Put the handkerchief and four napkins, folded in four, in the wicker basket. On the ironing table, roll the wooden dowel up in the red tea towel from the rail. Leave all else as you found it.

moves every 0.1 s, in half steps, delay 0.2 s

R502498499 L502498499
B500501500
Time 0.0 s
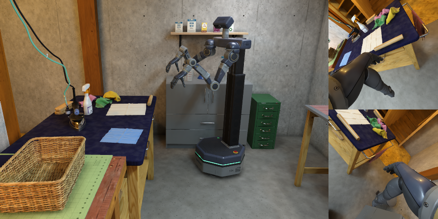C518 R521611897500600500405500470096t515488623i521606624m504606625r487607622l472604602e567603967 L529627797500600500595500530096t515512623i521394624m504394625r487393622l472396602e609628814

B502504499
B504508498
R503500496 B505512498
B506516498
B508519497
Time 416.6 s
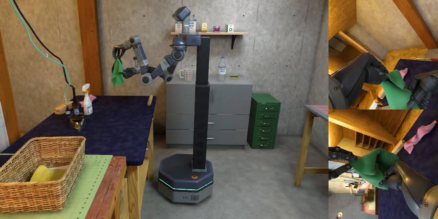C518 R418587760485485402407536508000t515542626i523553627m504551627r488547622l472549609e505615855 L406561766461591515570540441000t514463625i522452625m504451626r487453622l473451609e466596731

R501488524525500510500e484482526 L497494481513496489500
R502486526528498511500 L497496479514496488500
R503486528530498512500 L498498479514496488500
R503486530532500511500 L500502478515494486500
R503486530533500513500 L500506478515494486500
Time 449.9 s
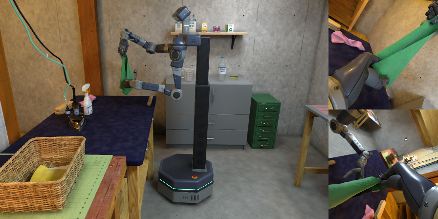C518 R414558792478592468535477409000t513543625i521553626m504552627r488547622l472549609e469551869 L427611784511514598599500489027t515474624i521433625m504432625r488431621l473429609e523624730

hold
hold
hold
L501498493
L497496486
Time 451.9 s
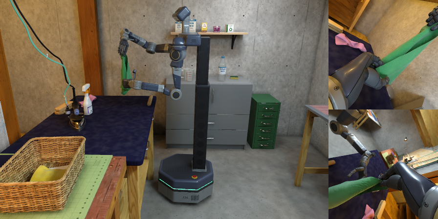C518 R414558791478592468535477409000t513543625i521553626m504552627r488547622l472549609e469551869 L426610779511514598599500489027t515474624i521433625m504432625r488431621l473429609e521624731

hold
hold
hold
hold
hold
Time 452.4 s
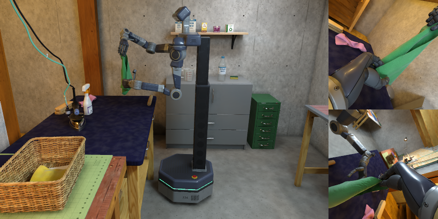C518 R414558791478592468535477409000t513543625i521553626m504552627r488547622l472549609e469551869 L426610779511514598599500489027t515474624i521433625m504432625r488431621l473429609e521624731

hold
hold
Lt500496500i500503500m500505500r500504500l500505500
hold
Li500504500m500505500r500504500l500505500
Lt500497500i500504500m500505500r500504500l500505500
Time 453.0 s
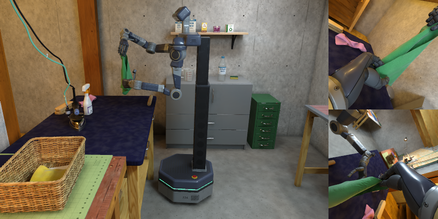C518 R414558791478592468535477409000t513543625i521553626m504552627r488547622l472549609e469551869 L426610779511514598599500489021t515472624i521435625m504436625r488434621l473433609e521624731

Lt500497500m500505500r500504500l500505500
Li500504500m500505500r500504500l500505500
Lt500497500i500504500m500505500r500505500l500506500
Lt500497500i500504500m500505500r500504500l500506500
Lt500497500i500504500m500505500r500505500l500506500
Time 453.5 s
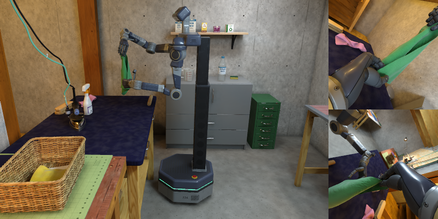C518 R414558791478592468535477409000t513543625i521553626m504552627r488547622l472549609e469551869 L426610779511514598599500489011t515468624i521440625m504443625r488440621l473440609e521624731

Lt500496500i500504500m500505500r500505500l500506500
Li500504500m500505500r500505500l500506500
Lt499496500i500504500m500505500r500505500l500505500
Lt499496500i500504500m500505500r500505500
Lt500496500i500505500r500505500
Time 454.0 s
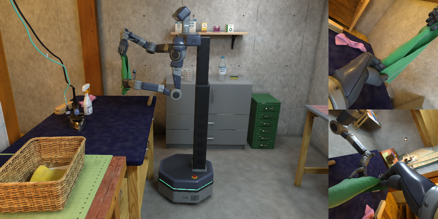C518 R414558791478592468535477409000t513543625i521553626m504552627r488547622l472549609e469551869 L426610779511514598599500489000t515463624i521446625m504450626r488448622l472449610e521624731

Lt500495500i500505499r500504500
Lt500494500i500506499
Lt500496499i500503499
Lt501489496i499506498m500504497
Lt501484494i499509497m500506497
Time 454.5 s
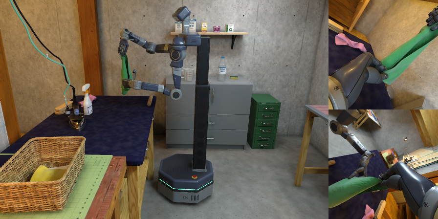C518 R414558791478592468535477409000t513543625i521553626m504552627r488547622l472549609e469551869 L426610779511514598599500489000t515462626i522449626m504451627r488453622l473451610e521624731

Lt501482493i499510496m501506497
hold
hold
hold
hold
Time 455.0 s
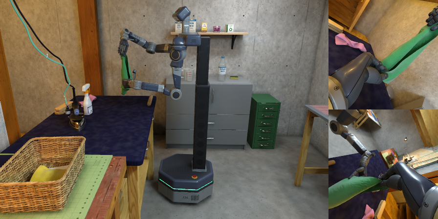C518 R414558791478592468535477409000t513543625i521553626m504552627r488547622l472549609e469551869 L426610779511514598599500489000t516461625i522450626m505452626r488453622l473451610e521624731

hold
hold
hold
hold
hold
R505502502499508498500 L503498492496500502500
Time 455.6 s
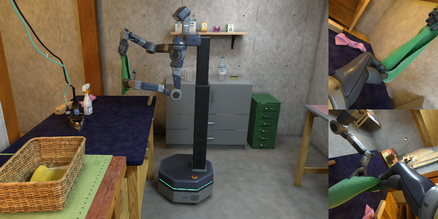C518 R414558791478592468535477409000t513543625i521553626m504552627r488547622l472549609e469551869 L426610779511514598599500489000t516461625i522450626m505452626r488453622l473451610e521624731

R506504504497514495500 L503496483490500503500
R506506504497518495500 L503494479487500504500
R506506504497520495500 L503494479487500504500
R507508505497522495500e516506523 L502492477485500505500
R507508505497524495500e520508526 L501490475483498506500
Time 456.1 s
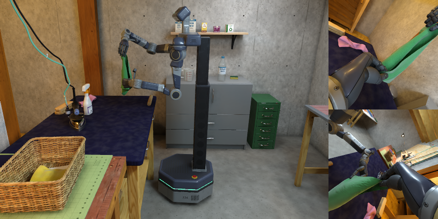C518 R415559792477592469525475407000t513543625i522553626m504552627r488547622l472549609e471553872 L426610776511521597599501489000t516461625i522450626m505452626r488453622l473451610e520624731

R509508505495524494500e519508524 L503488474482498504500
R509508505495526494500 L505488473482498504500
R508510507496528493500 L502486472480498505500
R508510507496530491500 L502484472478500506500
R508510507496530491500 L502482472478500506500
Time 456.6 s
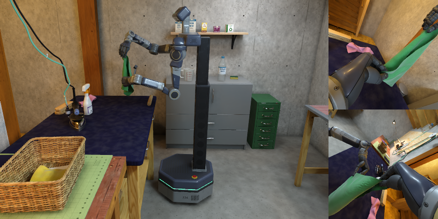C518 R416562794476593472499470404000t513543625i522553626m504552627r488547622l472549609e478555881 L426608768508538592599504490000t516461625i522450626m505452626r488453622l473451610e516624732

R510512506496530491500 L501480475478498506500
R510512506494532492500e526494525 L501478475478498506500
R510510506495534494500 L501476475477500507500
R508510507496534493500 L501476475477500507500
R508512507496532491500 L500476478477498507500
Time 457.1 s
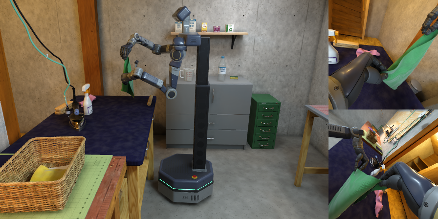C518 R418566796476594474467467411000t514543625i522553626m504551627r488547622l472549609e485554888 L425603760504557582599508490000t516461625i522450626m505452626r488453622l473451610e508622733

R508512507495532489500 L498474479477498507500
R508510507495534489500e516472514 L499472480477498507500
R510510506496534491500e514466511 L500472482477498507500
R510512506496534491500e512468507 L500470482478500509500e459486507
R508512507496532491500 L501470484477500507500
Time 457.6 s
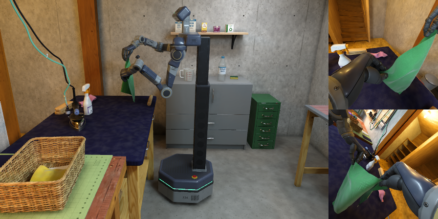C518 R420569799477595478438468428000t514543625i522554627m504551627r488547622l472549609e490548892 L424597753498575567599512489000t516461625i522449626m505452626r488453622l473451610e499619733

R508510507496532491500 L500470487478498506500
R507508505496532491500 L498468487478498506500
R507510505496530493500 L499470489478498506500
R509510505496528493500 L498470492480498505500
R509508505496528493500e493488495 L499470494481500507500
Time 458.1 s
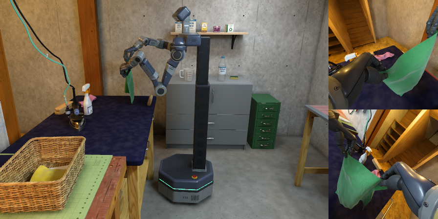C518 R421573801478596481417472452000t515544625i522554627m504551627r488547622l472549609e491542892 L423589749492587549598516488000t516461625i522449626m505452626r488453622l473451610e488615734

R507508505496526493500e492486493 L499472494483500506500
R506510504496524493500e489492492 L498472496482498504500
R506508504496524493500e489492492 L499474498484498503500
R506506504497522495500e489494492 L500476500487500504500
R506506504498518496500 L500478500487500504500
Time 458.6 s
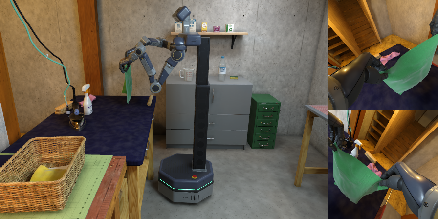C518 R423576803480597483406476475000t515544625i522554627m504551627r488547622l472549609e489539890 L422581747487594532597519486000t516460625i522449626m505452626r488453622l473451610e480609734

R505504502498514496500 L500480500488500504500
R503502501498510496500 L502488499495500503500
R503500501 L502496499
hold
hold
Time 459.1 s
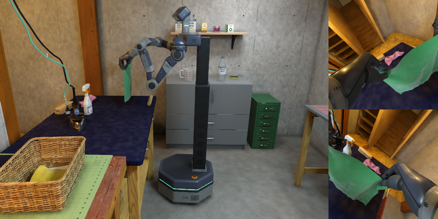C518 R423577804481597484403479489000t515544625i522554627m504551627r488547622l472549609e487539889 L422577747484596524597520484000t516460625i522449626m505452626r488453622l473451610e477606734

hold
hold
hold
hold
hold
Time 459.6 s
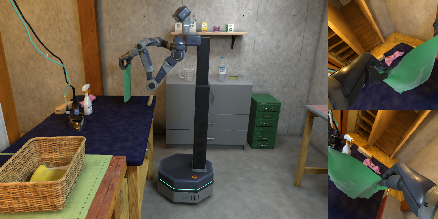C518 R424577804482597484403480489000t515544625i522554627m504551627r488547622l472549609e487539889 L422577747484596524597520484000t516460625i522449626m505452626r488453622l473451610e477606734

hold
hold
hold
hold
hold
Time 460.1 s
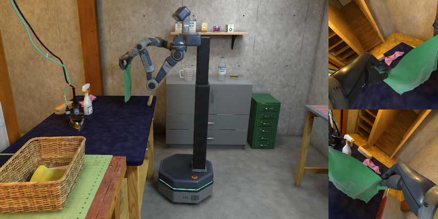C518 R423577804482597484403480489000t515544625i522554627m504551627r488547622l472549609e487539889 L422577747484596524597520484000t516460625i522449626m505452626r488453622l473451610e477606734

hold
hold
hold
hold
hold
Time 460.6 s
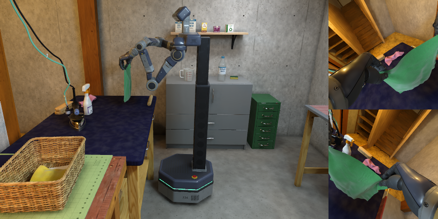C518 R423577804482597484403480489000t515544625i522554627m504551627r488547622l472549609e487539889 L422577747484596524597520484000t516460625i522449626m505452626r488453622l473451610e477606734

hold
hold
hold
hold
hold
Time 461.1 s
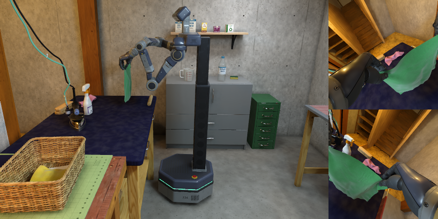C518 R423577804482597484403480489000t515544625i522554627m504551627r488547622l472549609e487539889 L422577747484596524597520484000t516460625i522449626m505452626r488453622l473451610e477606734

hold
Re497510499
Re490546498
R503498496e482582491 Le497500499
Re480594486
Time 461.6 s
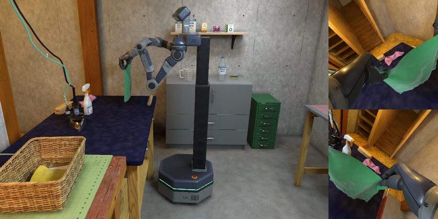C518 R424577804482597484403480489000t515544625i522554627m504551627r488547622l472549609e487539889 L422577747484596524597520484000t516460625i522449626m505452626r488453622l473451610e476606734

R502500499e482592478
Re486590471
Re488584466
Re490580461
Re489572454
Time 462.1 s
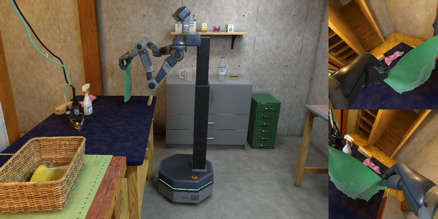C518 R424577804482597483403480489000t515544625i522554627m504551627r488547622l472549609e482568882 L422577747484596524597520484000t516460625i522449626m505452626r488453622l473451610e477606734

Re491570451
R502498499e493564445
Re496556446
Re498536465
hold
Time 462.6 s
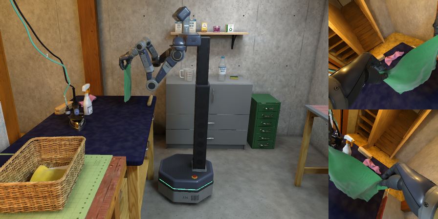C518 R423577804482597483403480489000t515544625i522554627m504551627r488547622l472549609e480583871 L422577747484596524597520484000t516460625i522449626m505452626r488453622l473451610e476606734

hold
hold
hold
hold
B499503500
B496512502
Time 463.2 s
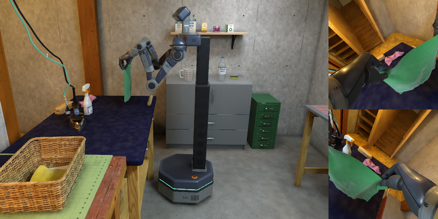C518 R424577804482597484403480489000t515544625i522554627m504551627r488547622l472549609e480588867 L422577747484596524597520484000t516460625i522449626m505452626r488453622l473451610e476606734

B492524503
B489535504
B486544505
B484551507
B482556507
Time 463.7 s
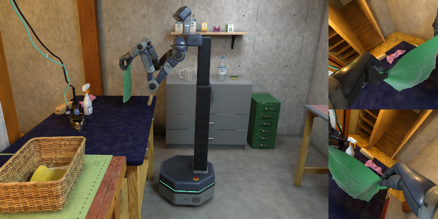C518 R426577791482597483403480488000t515544625i522554627m504551627r488547622l472549609e482588850 L425577734484596523597520485000t516460625i522449626m505452626r488453622l473451610e481606717

B481559507
B481559507
B481557507
B482553507
B485548506
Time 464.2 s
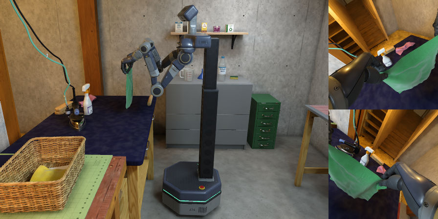C518 R433577758482597483403480486000t515544625i522554627m504551627r488547622l472549609e487588823 L433577700483596523597520488000t516460625i522449626m505452626r488453622l473451610e488606689

B488539505
B491529503
B494518502
hold
hold
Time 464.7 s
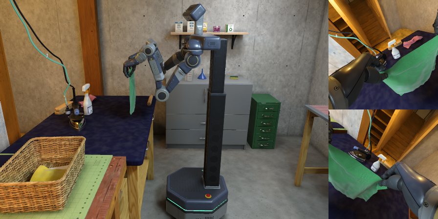C518 R440577728482597483403480484000t515544625i522554627m504551627r488547622l472549609e493588795 L441577671483596524597520490000t516460625i522449626m505452626r488453622l473451610e497606662

hold
hold
hold
hold
hold
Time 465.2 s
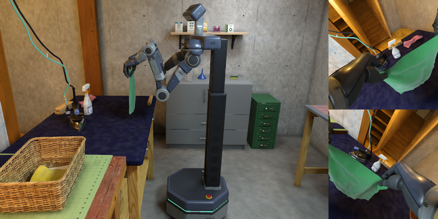C518 R439577729483597482403480484000t515544625i522554627m504551627r488547622l472549609e492588795 L441577672483596523597520490000t516460625i522449626m505452626r488453622l473451610e497606662

hold
hold
hold
hold
hold
